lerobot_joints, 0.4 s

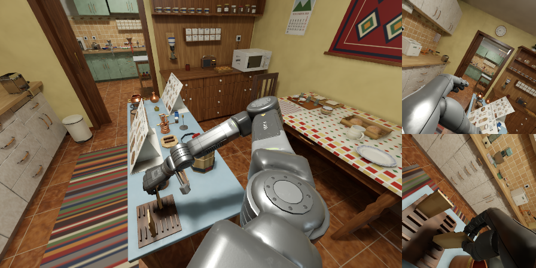R joints 87 74 -116 123 51 -27 6, 393 -250 139, 26 -11 -96, 53 84 5, 3, tips 15 37 124, 24 55 125, 6 56 125, -9 41 58, -21 41 52. L joints 50 12 -16 118 42 -70 74, 498 12 527, 22 -93 -28, -96 -14 -26, 96, tips 15 12 123, 21 -106 124, 4 -106 125, -13 -107 122, -28 -104 102. Torso joints 382. Base. Head -55 37. Camera 43 -73 688, 46 -65 -60, -81 -58 0
{"right_j1.pos": 87.3, "right_j2.pos": 74.1, "right_j3.pos": -115.7, "right_j4.pos": 123.5, "right_j5.pos": 51.4, "right_j6.pos": -27.2, "right_j7.pos": 5.8, "right_grip.pos": 4, "right_thumb_x.pos": 14.6, "right_thumb_y.pos": 37.1, "right_thumb_z.pos": 124.1, "right_index_x.pos": 23.9, "right_index_y.pos": 55.0, "right_index_z.pos": 125.3, "right_middle_x.pos": 6.1, "right_middle_y.pos": 56.2, "right_middle_z.pos": 124.8, "right_ring_x.pos": -9.4, "right_ring_y.pos": 40.8, "right_ring_z.pos": 57.7, "right_little_x.pos": -21.4, "right_little_y.pos": 40.5, "right_little_z.pos": 52.1, "left_j1.pos": 50.0, "left_j2.pos": 12.3, "left_j3.pos": -16.3, "left_j4.pos": 118.3, "left_j5.pos": 41.6, "left_j6.pos": -70.5, "left_j7.pos": 74.3, "left_grip.pos": 100, "left_thumb_x.pos": 15.0, "left_thumb_y.pos": 12.0, "left_thumb_z.pos": 123.1, "left_index_x.pos": 21.1, "left_index_y.pos": -105.6, "left_index_z.pos": 124.2, "left_middle_x.pos": 4.0, "left_middle_y.pos": -106.2, "left_middle_z.pos": 125.3, "left_ring_x.pos": -12.6, "left_ring_y.pos": -106.9, "left_ring_z.pos": 121.5, "left_little_x.pos": -28.1, "left_little_y.pos": -104.4, "left_little_z.pos": 102.2, "t1.pos": 381.8, "forward.pos": 0.0, "left.pos": 0.0, "turn_left.pos": 0.0, "pan.pos": -54.5, "tilt.pos": 37.0}

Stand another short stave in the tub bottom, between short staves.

{"right_j1.pos": 99.7, "right_j2.pos": 80.7, "right_j3.pos": -111.5, "right_j4.pos": 126.2, "right_j5.pos": 78.2, "right_j6.pos": -37.2, "right_j7.pos": -15.3, "right_grip.pos": 0, "right_thumb_x.pos": 16.2, "right_thumb_y.pos": 49.4, "right_thumb_z.pos": 120.1, "right_index_x.pos": 22.3, "right_index_y.pos": 48.1, "right_index_z.pos": 122.6, "right_middle_x.pos": 6.3, "right_middle_y.pos": 50.9, "right_middle_z.pos": 122.4, "right_ring_x.pos": -10.5, "right_ring_y.pos": 41.7, "right_ring_z.pos": 56.8, "right_little_x.pos": -21.3, "right_little_y.pos": 41.0, "right_little_z.pos": 51.6, "left_j1.pos": 50.1, "left_j2.pos": 12.3, "left_j3.pos": -16.4, "left_j4.pos": 118.3, "left_j5.pos": 41.6, "left_j6.pos": -70.5, "left_j7.pos": 74.3, "left_grip.pos": 100, "left_thumb_x.pos": 15.0, "left_thumb_y.pos": 11.9, "left_thumb_z.pos": 123.1, "left_index_x.pos": 21.1, "left_index_y.pos": -105.6, "left_index_z.pos": 124.2, "left_middle_x.pos": 4.0, "left_middle_y.pos": -106.2, "left_middle_z.pos": 125.3, "left_ring_x.pos": -12.6, "left_ring_y.pos": -106.9, "left_ring_z.pos": 121.5, "left_little_x.pos": -28.1, "left_little_y.pos": -104.4, "left_little_z.pos": 102.2, "t1.pos": 381.8, "forward.pos": 0.1, "left.pos": -0.2, "turn_left.pos": 0.0, "pan.pos": -54.6, "tilt.pos": 37.1}
